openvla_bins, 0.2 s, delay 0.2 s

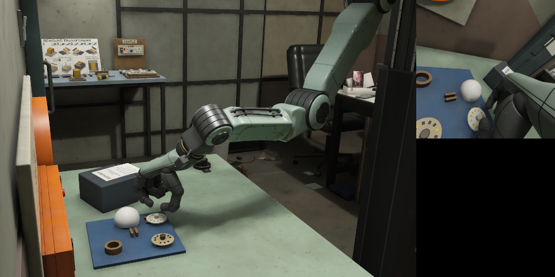R -120 168 986, -6 95 31, -86 -21 46, 10, tips 22 36 128, 24 77 130, 8 52 89, -13 49 80. Base. Camera 490, 2 -96 -29

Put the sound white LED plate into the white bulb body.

128 132 129 128 128 128 22 128 128 128 128 128 128 128 128 128 128 128 128 128 128 128
